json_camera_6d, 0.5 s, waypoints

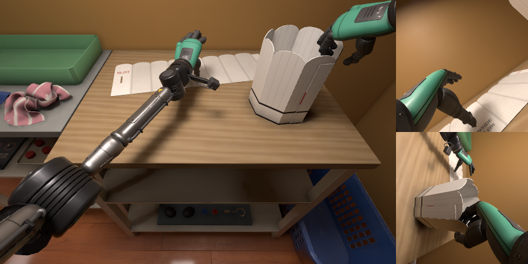R 326 -172 454, 34 26 90, -78 -45 42, 26, tips 15 26 124, 21 66 125, 4 67 125, -12 68 122, -27 70 109. L 6 -255 662, 21 -19 96, -15 96 22, 96, tips 15 12 123, 21 -106 124, 4 -106 125, -13 -107 122, -28 -104 102. Base. Head 0 36. Camera 1214, 0 -66 -75
{"right": {"position": [0.326, -0.172, 0.454], "rotation": [-0.520, 0.852, -0.053, -0.785, -0.452, 0.424], "gripper": 0.026, "thumb": [0.015, 0.026, 0.124], "index": [0.021, 0.066, 0.125], "middle": [0.004, 0.067, 0.125], "ring": [-0.012, 0.068, 0.122], "little": [-0.027, 0.070, 0.109]}, "left": {"position": [0.006, -0.255, 0.662], "rotation": [0.966, 0.188, -0.177, -0.147, 0.964, 0.223], "gripper": 0.096, "thumb": [0.015, 0.012, 0.123], "index": [0.021, -0.106, 0.124], "middle": [0.004, -0.106, 0.125], "ring": [-0.013, -0.107, 0.122], "little": [-0.028, -0.104, 0.102]}, "base": [0.000, 0.000, 0.000], "head": [-0.001, 0.628]}

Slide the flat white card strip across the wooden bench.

{"right": {"position": [0.328, -0.170, 0.460], "rotation": [-0.515, 0.855, -0.052, -0.787, -0.448, 0.424], "gripper": 0.007, "thumb": [0.015, 0.040, 0.122], "index": [0.021, 0.058, 0.125], "middle": [0.004, 0.059, 0.124], "ring": [-0.012, 0.056, 0.122], "little": [-0.027, 0.058, 0.109]}, "left": {"position": [0.006, -0.256, 0.661], "rotation": [0.966, 0.188, -0.177, -0.147, 0.964, 0.224], "gripper": 0.096, "thumb": [0.015, 0.012, 0.123], "index": [0.021, -0.106, 0.124], "middle": [0.004, -0.106, 0.125], "ring": [-0.013, -0.107, 0.122], "little": [-0.028, -0.104, 0.102]}, "base": [0.000, 0.000, 0.000], "head": [-0.001, 0.628]}
